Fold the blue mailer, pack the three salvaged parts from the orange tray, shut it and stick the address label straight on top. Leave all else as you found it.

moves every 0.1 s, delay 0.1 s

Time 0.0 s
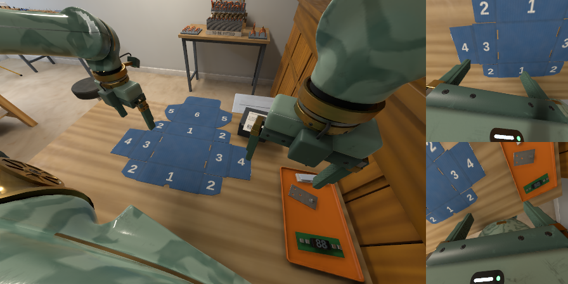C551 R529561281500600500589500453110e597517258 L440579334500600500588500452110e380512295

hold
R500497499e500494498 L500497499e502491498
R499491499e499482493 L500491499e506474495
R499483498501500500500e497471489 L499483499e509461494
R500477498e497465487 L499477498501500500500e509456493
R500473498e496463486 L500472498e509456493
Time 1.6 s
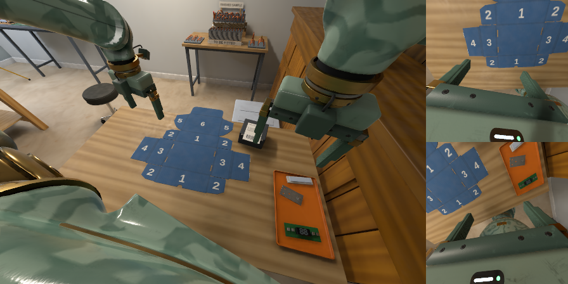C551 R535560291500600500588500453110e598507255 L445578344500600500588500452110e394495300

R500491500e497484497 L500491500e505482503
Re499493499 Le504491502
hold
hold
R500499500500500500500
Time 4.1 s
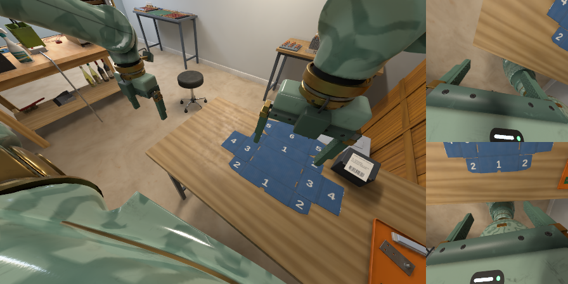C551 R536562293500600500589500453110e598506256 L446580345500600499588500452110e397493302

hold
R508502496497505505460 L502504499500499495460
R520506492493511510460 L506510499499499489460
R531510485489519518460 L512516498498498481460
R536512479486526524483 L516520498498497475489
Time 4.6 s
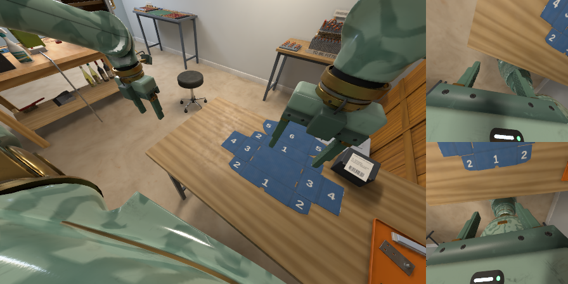C551 R541564291490599494583505444068e603509253 L448583345511599498588490453061e394497302

R537513476484531529500 L523522499499497472500
R536513475483535531500 L529522500500497471500
R532511479484537532500 L533519501501497472500
R528508485485538531500 L534516501501497474500
R525505492486540530500 L534513502501497477500
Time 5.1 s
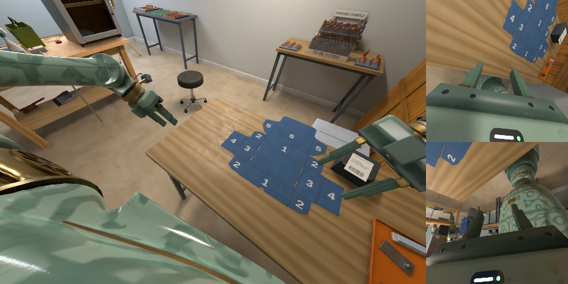C551 R559570279434575493527516405060e627535222 L462594345558581498574447458060e379524300

R525504500487541528500 L533512502501498480500
R527503508487542526500 L533509502501499483500
R530503515487542525500 L532507501501499486500
R534504521486542524500 L530506501500500488500
R537506525486542523500 L528505500499502491500
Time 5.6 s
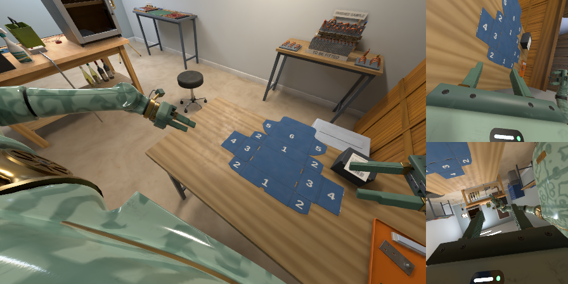C551 R573572283417539540452486414060e628545190 L480600346581558501554426460060e379544303

R540507529485542523500 L526504501498503494500
R543509532485542525500 L524504501497503496500
R544510534485541526500 L520505500497504498500
R544512533486540528500 L517505500497505501500
R542513532487540530500 L515506500496505503500
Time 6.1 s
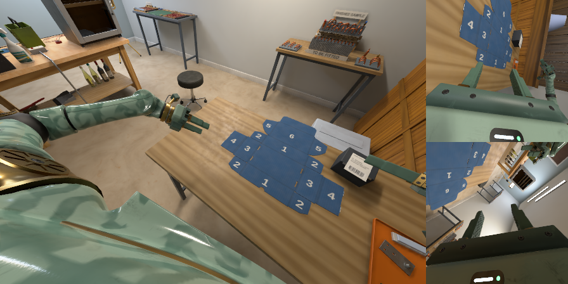C551 R596577299451526583425438476060e626546182 L492602346586551493544420460060e386562307

R539515531488540532500 L513508501496504505500
R535516529489539535500 L510510501495504507500
R531520525490538537500e503510525 L508512501495504509500
R526525520491538538500e501518525 L508513500495504511500
R520529515492538539500e500519527 L508514500496504513500
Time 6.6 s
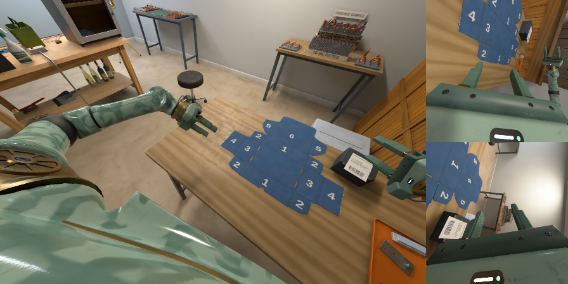C551 R614585312495529596474407527060e628548190 L498607346579559482550422463060e396569314

R512530510493537540500 L508516499496503514500
R506533506493537540500 L509518499496503515500
R498536500492537540500 L511518497497503516500
R492537494491537539500 L513518496499503517500
R485537488490537538500 L515518495501503517500
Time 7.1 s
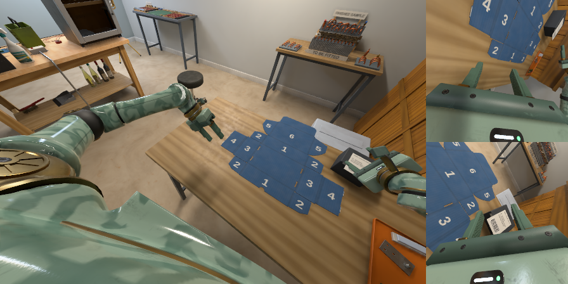C551 R621603316528553580561426528060e627558204 L503616346560575473566434464060e409571322

R480536484489537537500e495512523 L517517494502503517500
R474534478487536535500e495508521 L519516493504503518500
R469530474485535533500 L522514493506504518500
R465525470482535531500 L524511493509504517500
R462520468480534529500 L524510493511504516500
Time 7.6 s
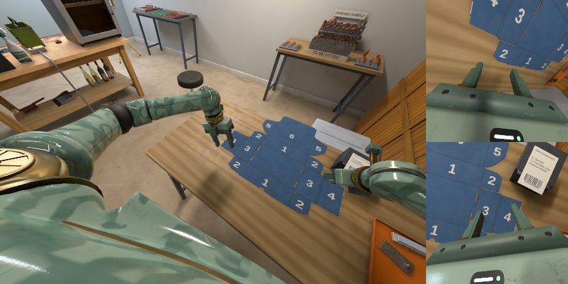C551 R607623305521588541596488475060e624564214 L514626342528593476582464455060e428571329

R463512470481530524500 L523506495512504514500
R466507472482526520500 L521503496512504512500
R474503478485519514500 L516501498510503509500
R483500486489512509500 L510499499507501505500
R491499493494506505500 L505499500504500502500
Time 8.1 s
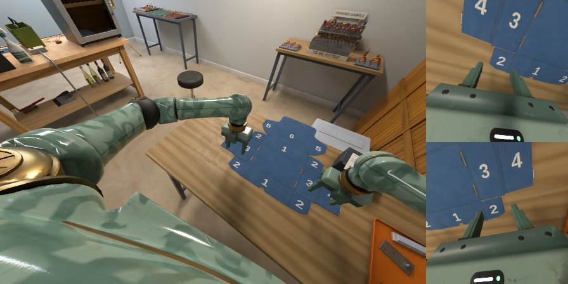C551 R591628291498600507575506434060e622565221 L524628340506600494584492446060e448569332

hold
hold
hold
R499506500 L499506499
R499513499 L499514499
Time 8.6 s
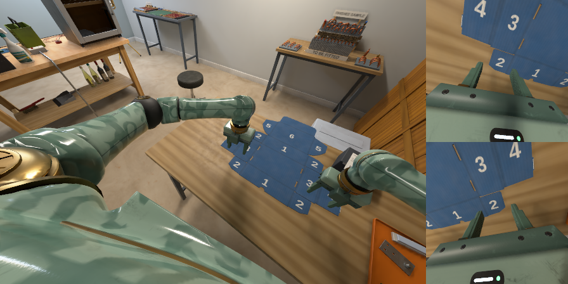C551 R590628290495600503573506432060e622565222 L525628340505600497584494446060e451568332

R499524498 L500524499
R499532498 L500531499
R499535498 L500535498
R498532498 L500532498500501500500
R498523499 L500523499
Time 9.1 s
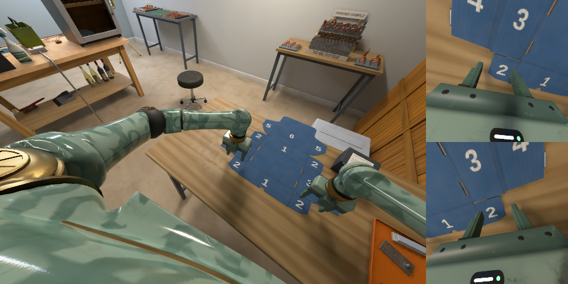C551 R589643289495600503573506432060e620571222 L525643339505600496584494446060e452575329

R499513500 L500514499
R500506500 L500506499
hold
hold
hold
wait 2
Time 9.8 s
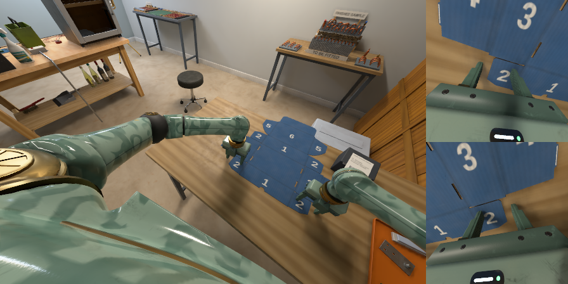C551 R589648289495600503573506432060e618575222 L525649339505600496583494445060e453579327

hold
L501499500
hold
L500499499
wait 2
R499502500 L500502499
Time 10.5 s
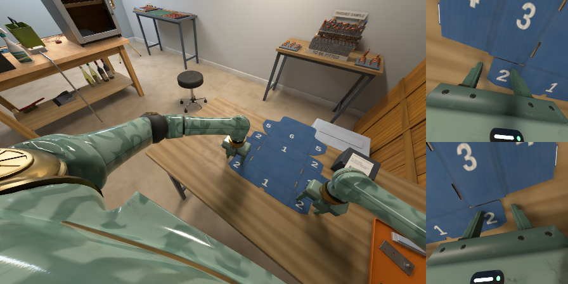C551 R589648289495600503573506432060e618575222 L525648339505600496583494445060e453579327

R498506502 L501506498
R497507502 L502508498
R497505502 L502507499
R496503503 L503505498
R495502503 L504503497
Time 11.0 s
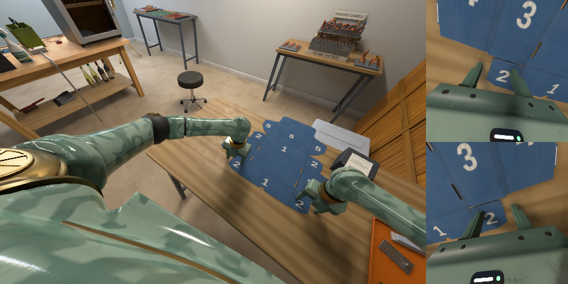C551 R589649290496600503573505432060e618575224 L526649340504600497584496445061e454579327

R494502504501500501500 L506502496
R494501505 L508501494
R493501506 L510501492
R492501506 L509500493
R493501505 L506500495
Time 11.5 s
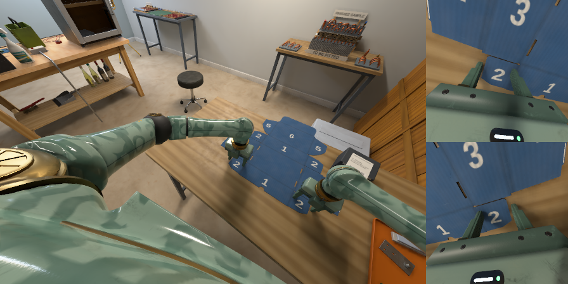C551 R586649292496600503573505432061e617575225 L528649337504600497584495445060e456579326

L504501497
hold
hold
R496498503 L503498497
R495496503 L503496496
R492496501 L500495495
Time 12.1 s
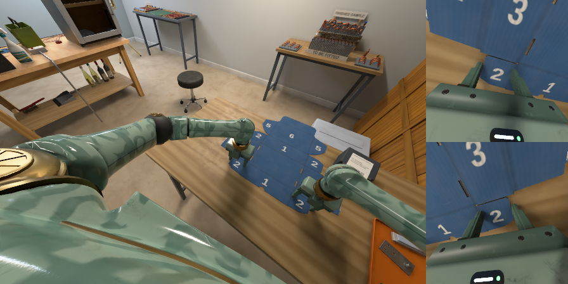C551 R586648292496600503573505432061e616576225 L528649337504600497583496445061e456579326

R488497498 L496497492
R483498495 L491499489
R477499493 L486499487
R472500490 L480499484
R469499489 L476499482
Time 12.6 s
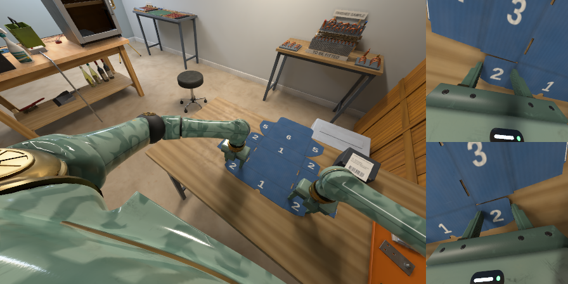C551 R580648289497600503573504432061e616576225 L523648335504600498583496445061e451579327

R467499488 L475500481
R466499488 L475500481
R467499488 L475500481
R467499488 L475499481
R470499489 L478499482
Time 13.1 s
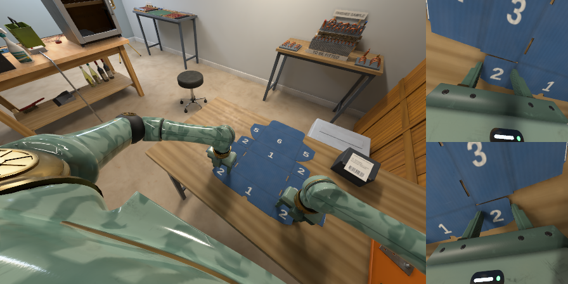C551 R565648282497600503573504432062e614579226 L507648327504600498583496445061e436579327

R473499491 L482500484
R480499494 L488500487498499499500
R485499497500500503500 L493499490497499499500
R490498499496500506500 L499498493493499503500
R493496501491501510500 L502496494488499507500
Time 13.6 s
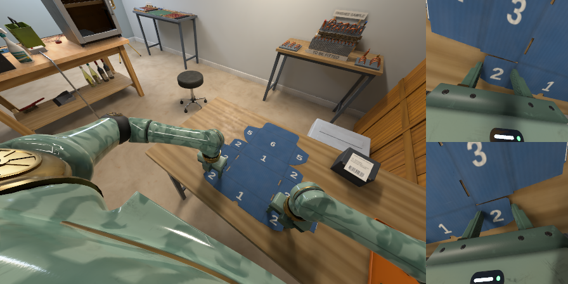C551 R556648278496600501574504432062e612581228 L499648322503600496584496445062e426578325

R495494503487501512500 L505495495485500509500
R495493504487501513500 L505494495484500509500
R494490504490501511500 L506490494486499507500
R492487505494501508500 L508486493490499504500
R489483507497501505500 L510483491
